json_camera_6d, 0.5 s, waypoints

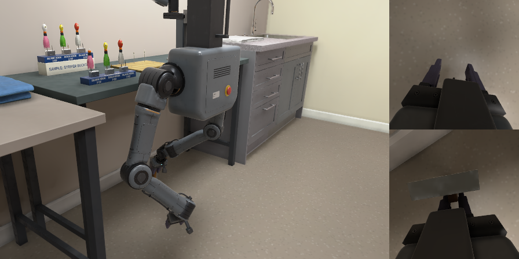R -250 265 1981, -33 65 69, 81 -18 56, 22. L -101 463 1532, -27 58 77, 90 -12 41, 60. Base. Camera 1099, 3 -94 -35
{"right": {"position": [-0.250, 0.265, 1.981], "rotation": [-0.486, -0.741, 0.464, 0.810, -0.182, 0.557], "gripper": 0.022}, "left": {"position": [-0.101, 0.463, 1.532], "rotation": [-0.333, -0.806, 0.490, 0.902, -0.121, 0.414], "gripper": 0.060}, "base": [0.000, 0.000, 0.000]}

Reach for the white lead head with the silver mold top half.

{"right": {"position": [-0.236, 0.261, 1.982], "rotation": [-0.489, -0.732, 0.473, 0.810, -0.182, 0.557], "gripper": 0.000}, "left": {"position": [-0.102, 0.463, 1.533], "rotation": [-0.332, -0.806, 0.489, 0.902, -0.120, 0.414], "gripper": 0.060}, "base": [0.000, 0.000, 0.000]}
